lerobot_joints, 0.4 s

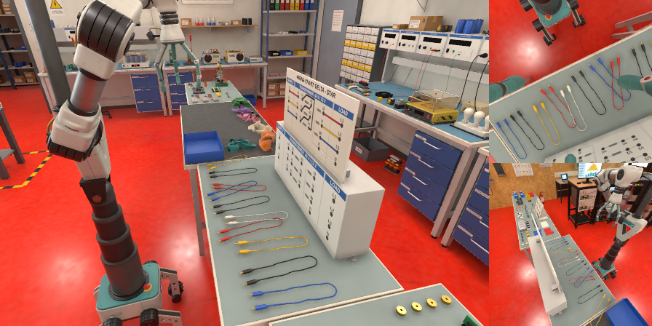R joints 150 27 -94 103 144 -101 48, 375 -34 1389, 4 -2 -100, 86 51 3, 122, tips 0 -67 200, 59 34 200, -59 34 200. Torso joints 396. Base. Camera 323 -1087 1619, 24 85 -48, 96 -27 -1
{"j1.pos": 149.9, "j2.pos": 27.0, "j3.pos": -94.2, "j4.pos": 102.8, "j5.pos": 143.8, "j6.pos": -100.5, "j7.pos": 47.7, "grip.pos": 70, "thumb_x.pos": 0.0, "thumb_y.pos": -67.0, "thumb_z.pos": 199.8, "index_x.pos": 58.7, "index_y.pos": 34.0, "index_z.pos": 199.8, "middle_x.pos": -58.7, "middle_y.pos": 34.1, "middle_z.pos": 199.8, "t1.pos": 395.6, "forward.pos": 0.0, "left.pos": 0.0, "turn_left.pos": 0.0}

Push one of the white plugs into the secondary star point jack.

{"j1.pos": 142.4, "j2.pos": 31.3, "j3.pos": -102.1, "j4.pos": 109.4, "j5.pos": 137.9, "j6.pos": -92.6, "j7.pos": 51.4, "grip.pos": 49, "thumb_x.pos": 0.0, "thumb_y.pos": -48.3, "thumb_z.pos": 199.8, "index_x.pos": 42.1, "index_y.pos": 24.2, "index_z.pos": 199.8, "middle_x.pos": -42.1, "middle_y.pos": 24.2, "middle_z.pos": 199.8, "t1.pos": 395.9, "forward.pos": 0.0, "left.pos": 0.0, "turn_left.pos": 0.0}
